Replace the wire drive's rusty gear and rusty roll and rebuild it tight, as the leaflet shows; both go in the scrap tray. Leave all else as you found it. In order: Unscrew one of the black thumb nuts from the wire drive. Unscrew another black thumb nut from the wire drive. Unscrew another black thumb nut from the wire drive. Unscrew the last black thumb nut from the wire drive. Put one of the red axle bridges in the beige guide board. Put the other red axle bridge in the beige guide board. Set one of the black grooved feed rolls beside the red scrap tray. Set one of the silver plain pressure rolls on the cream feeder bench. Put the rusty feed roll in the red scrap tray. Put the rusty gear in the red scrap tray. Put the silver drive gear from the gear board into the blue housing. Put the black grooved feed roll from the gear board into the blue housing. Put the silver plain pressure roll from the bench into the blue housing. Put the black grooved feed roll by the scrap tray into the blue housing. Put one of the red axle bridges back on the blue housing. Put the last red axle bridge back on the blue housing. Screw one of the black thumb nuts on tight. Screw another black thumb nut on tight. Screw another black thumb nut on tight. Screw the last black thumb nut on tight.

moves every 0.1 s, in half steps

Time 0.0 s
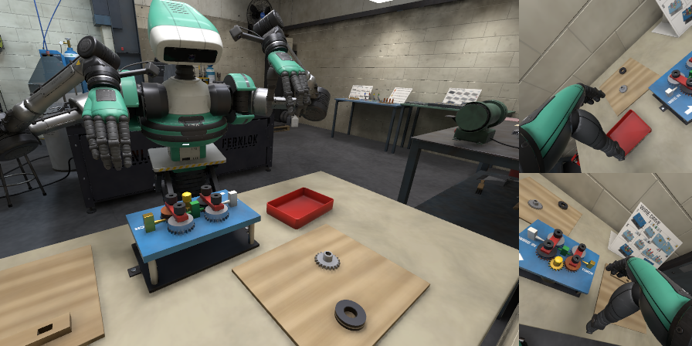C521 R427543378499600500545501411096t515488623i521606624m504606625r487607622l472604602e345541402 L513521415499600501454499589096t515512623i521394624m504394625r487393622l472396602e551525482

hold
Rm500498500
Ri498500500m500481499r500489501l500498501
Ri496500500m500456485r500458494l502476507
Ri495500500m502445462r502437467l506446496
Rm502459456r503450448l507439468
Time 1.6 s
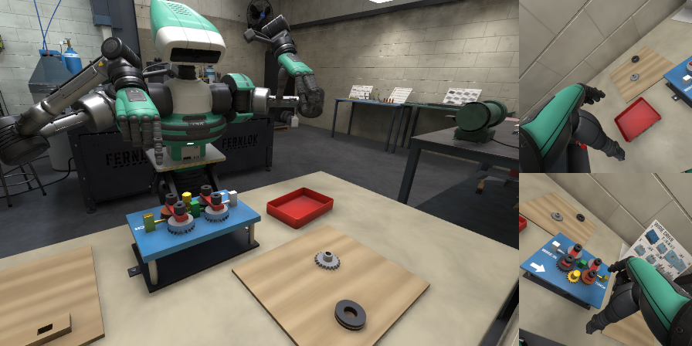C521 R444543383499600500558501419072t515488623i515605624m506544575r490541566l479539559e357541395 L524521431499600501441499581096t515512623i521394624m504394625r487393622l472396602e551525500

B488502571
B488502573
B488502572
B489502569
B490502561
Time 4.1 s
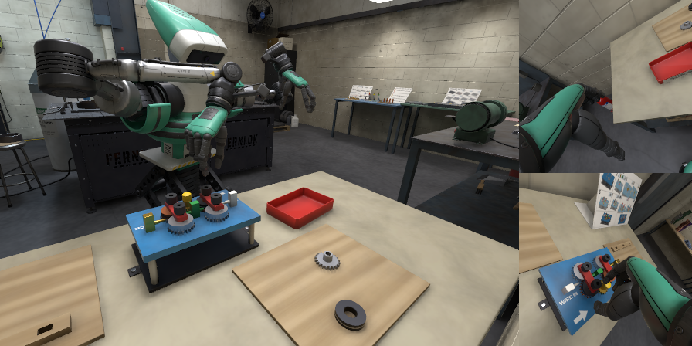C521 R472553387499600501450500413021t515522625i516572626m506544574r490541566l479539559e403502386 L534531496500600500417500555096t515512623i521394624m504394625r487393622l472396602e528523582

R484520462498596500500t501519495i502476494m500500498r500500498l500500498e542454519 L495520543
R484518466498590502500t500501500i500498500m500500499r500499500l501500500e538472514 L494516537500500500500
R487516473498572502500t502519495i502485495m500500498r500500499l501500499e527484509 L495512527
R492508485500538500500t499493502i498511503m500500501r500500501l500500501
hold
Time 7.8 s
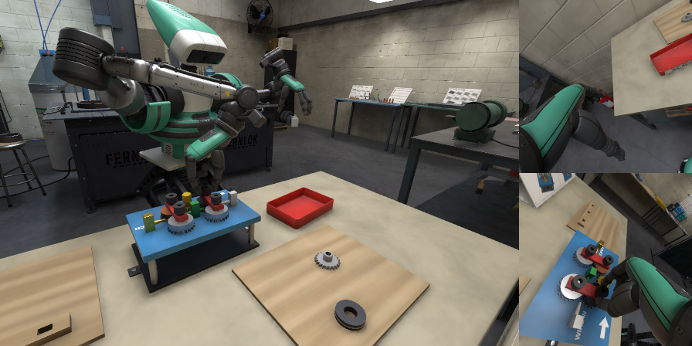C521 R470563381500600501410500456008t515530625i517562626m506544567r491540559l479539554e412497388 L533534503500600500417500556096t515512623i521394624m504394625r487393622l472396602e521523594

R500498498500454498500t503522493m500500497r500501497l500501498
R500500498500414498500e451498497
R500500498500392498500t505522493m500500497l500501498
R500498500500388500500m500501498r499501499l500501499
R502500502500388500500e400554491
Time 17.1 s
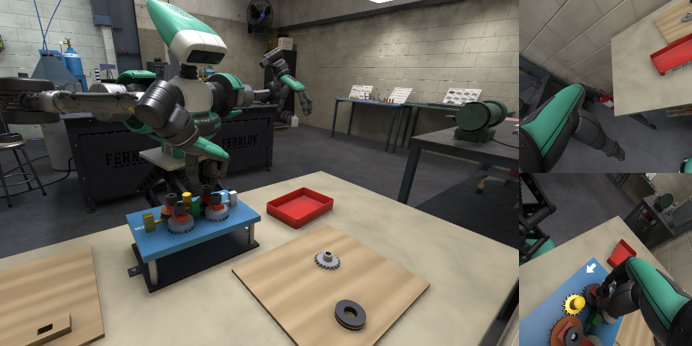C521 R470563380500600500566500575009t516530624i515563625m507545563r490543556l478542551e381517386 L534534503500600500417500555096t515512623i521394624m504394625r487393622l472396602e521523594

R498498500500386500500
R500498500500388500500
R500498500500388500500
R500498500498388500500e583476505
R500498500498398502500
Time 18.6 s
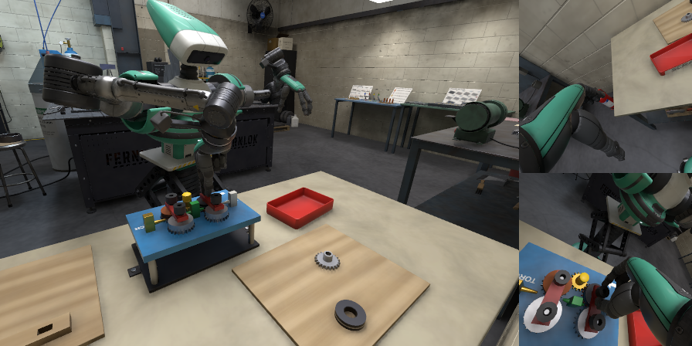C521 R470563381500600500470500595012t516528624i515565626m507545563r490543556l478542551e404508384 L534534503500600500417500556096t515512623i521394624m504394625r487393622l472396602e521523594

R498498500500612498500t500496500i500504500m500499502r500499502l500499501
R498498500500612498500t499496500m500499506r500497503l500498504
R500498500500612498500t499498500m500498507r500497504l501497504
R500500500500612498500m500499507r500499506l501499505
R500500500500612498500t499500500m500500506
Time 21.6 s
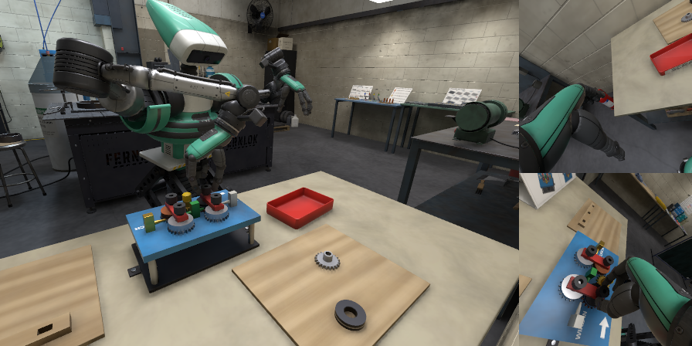C521 R470563381500600501410500456011t515528624i515564626m506543574r490540566l478540559e411502386 L533534503500600500417500556096t515512623i521394624m504394625r487393622l472396602e521523594

Rt500506499i501492498
Rt501513496i502485495m500500497r500500497l501500498
Rt502519493i503479492
Rm500500497r500500497l501500497
Rt502519494i504479493m500500497r500500497
Rm500500497l500500498
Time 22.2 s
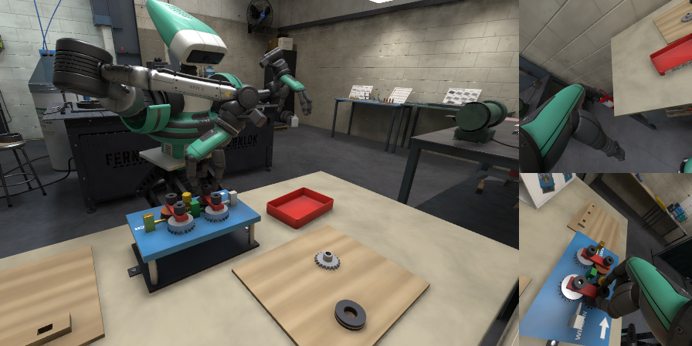C521 R470563381500600501410500456009t515530624i515562625m506544570r490540562l479540556e411502386 L533534503500600500417500556096t515512623i521394624m504394625r487393622l472396602e521523594

Rt502520494m500500497r500500497l500500498
hold
Rm500500497r500501497l500501498
hold
R500500500500480498500m500500497r500501498l500501498
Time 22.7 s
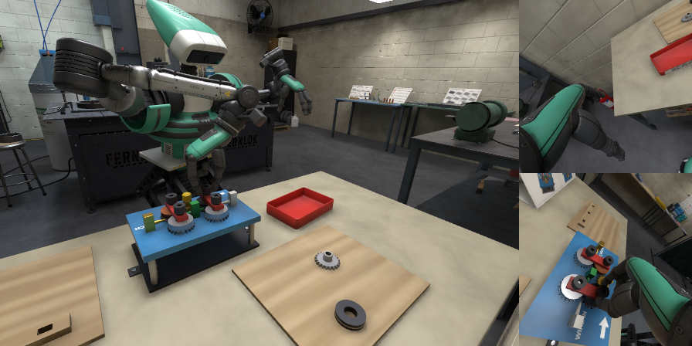C521 R470563381500600501410500456008t515530624i517563626m506544566r490541558l479541553e411502386 L533534503500600500417500556096t515512623i521394624m504394625r487393622l472396602e521523594

R500500500500436498500e466492500
R498500498500402500500t503519494m500501498r499501499l500501498
R498500498500390500500
R500500500500388500500
R500500500500388500500m500500499r500501499e398542501
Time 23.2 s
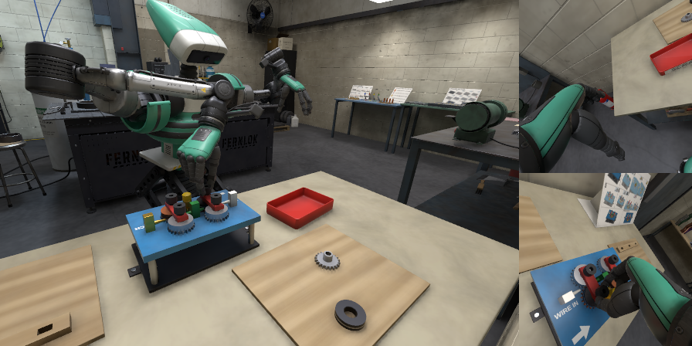C521 R470563381500600501471501404009t516530624i517562626m506545563r490542557l478542551e395505385 L533534503500600500417500556096t515512623i521394624m504394625r487393622l472396602e521523594

R500500502500388500500
R500500502500388500500
R500500502500388500500
R500500502502388498500
R498500502502388498500
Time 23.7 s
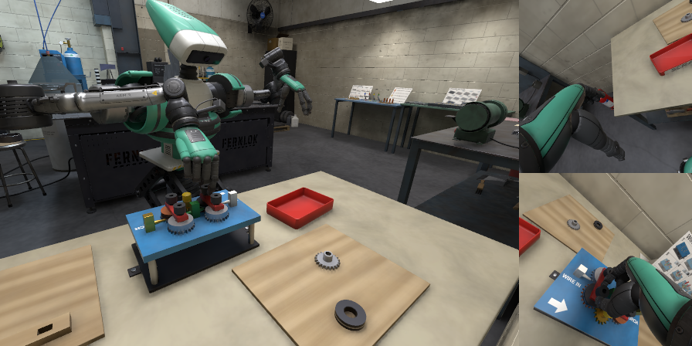C521 R470563380499600501567501426009t516530624i517563626m506545563r490542556l478542551e369523390 L533534503500600500417500556096t515512623i521394624m504394625r487393622l472396602e521523594

R498500502502390500500
R498500502502392500500
R498500502502394500500
R498500502502394500500
R498500502504390500500
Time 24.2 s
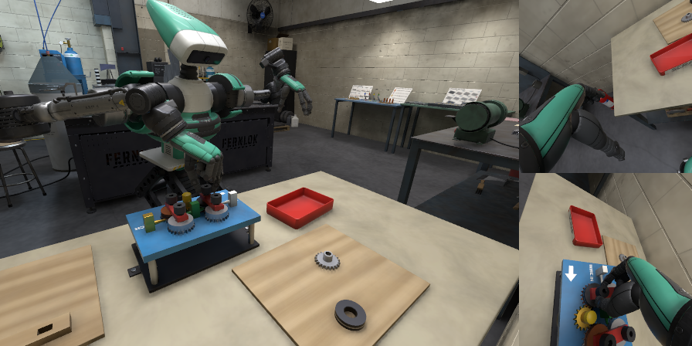C521 R470563380500600499599500516009t516530624i517563626m506545563r490542556l478542551e366526392 L534534503500600500417500555096t515512623i521394624m504394625r487393622l472396602e521523594

R498500502504388502500
R498498502504386502500
R498498502502386502500e595446471
R498500500502388502500
R498498500502388502500
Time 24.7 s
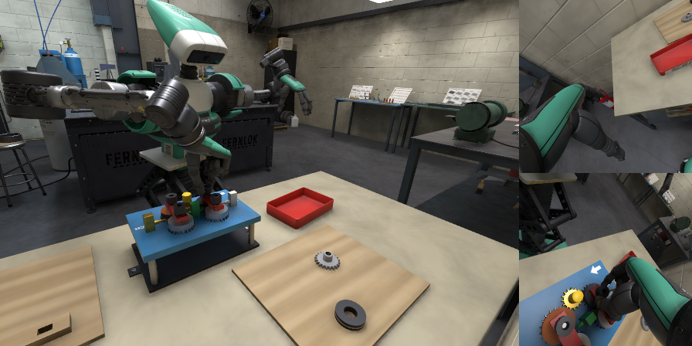C521 R470562380501600500537500593008t516531624i517563626m506545563r490542556l478542551e387514385 L534534503500600500417500556096t515512623i521394624m504394625r487393622l472396602e521523594

R498498500500388502500e600468493
R498498500500388502500
R498498500500388502500e585478505
R498500500500402502500e567476509
R498498500500442500500
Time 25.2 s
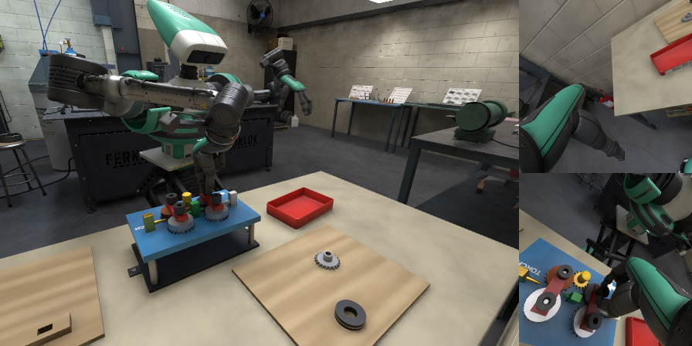C521 R470562381501600501442500582008t516530624i517563626m506545563r490542556l478542551e409507384 L534534503500600500417500556096t515512623i521394624m504394625r487393622l472396602e521523594

hold
hold
hold
R498500500498508500500t502513496i501486495
R498500500498520500500t501503499i500497499
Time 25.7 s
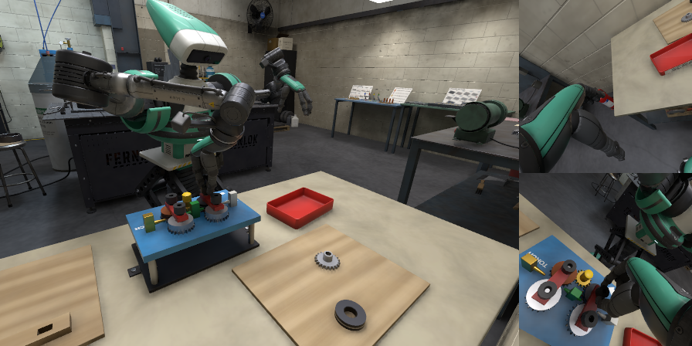C521 R470562381501600501436500577009t516530624i517563626m506545563r490542556l478542551e410506385 L534534503500600500417500556096t515512623i521394624m504394625r487393622l472396602e521523594

R498500498500556500500t500499500i500501500
R498500498500592500500t500499500i500501500e443512494
R498498498500608500500t501499500i500502500
R500498500500612498500t500498500i500502500
R502498502500614498500t500495500i500506499m500499503r500499502l500499501
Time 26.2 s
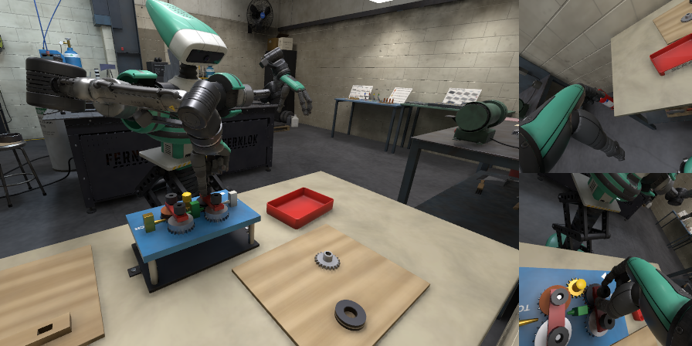C521 R470562380500600500507500600013t516528624i516566626m506545563r490542556l478542551e395510384 L533534503500600500417500556096t515512623i521394624m504394625r487393622l472396602e521523594

R502498502500614498500t499497500i499505499m500499506r500497503l501497503
R500498502502614498500i499503499r500499506l501498505
R500498502502612496500i499500500m500500506r500499504l500499503
R500498502500612496500m500500506r500500503l500500502
R500496502500612498500r500500502l500500502
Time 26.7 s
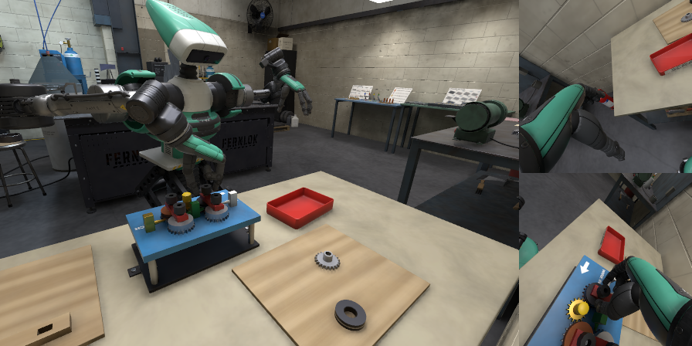C521 R470563380499600500589501546018t515525624i515571625m506543571r490540562l478539555e371522389 L533534503500600500417500556096t515512623i521394624m504394625r487393622l472396602e521523594

R502496502500612498500r500500502
R502496502500608498500m500500501r500500502
R502498502500606496500r500500502l501500502
R502498502498606498500r500500502
R502498502498610498500r500500502
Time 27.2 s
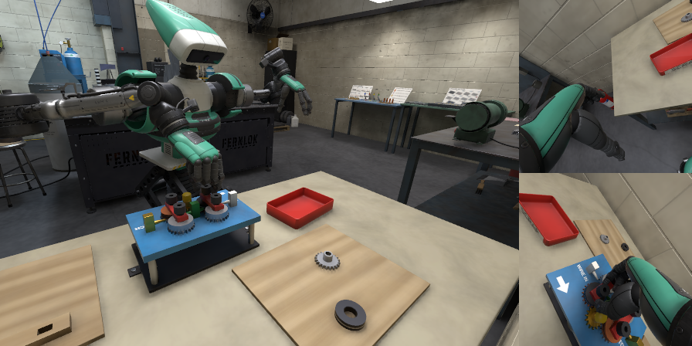C521 R469563380499600501587502451017t515525624i515570625m506543574r490540565l479539558e365526393 L533534503500600500417500556096t515512623i521394624m504394625r487393622l472396602e521523594

R502496500498612498500l500500501
R502498500500612500500e581444465 Le502500500
R502498502500610500500
R502496500498612500500e612428477
R502500502498612502500
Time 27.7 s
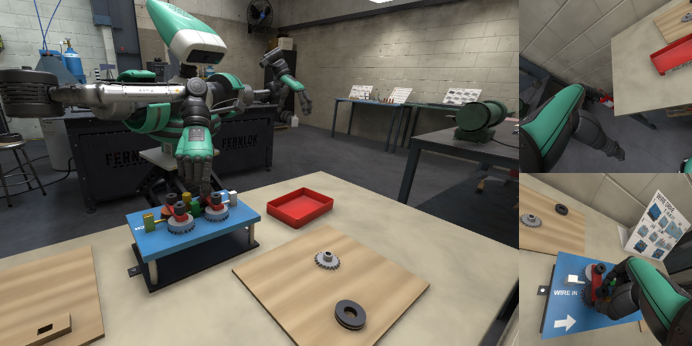C521 R470563380500600502504502400017t515525624i515570625m506543574r490540566l479539559e385512385 L533534503500600500417500555096t515512623i521394624m504394625r487393622l472396602e521523594

R502498500498612502500e606448494
R500498502500612502500e599458503
R500500502500612502500e588460510
R500500502500608502500e572470512
R500498502500574500500
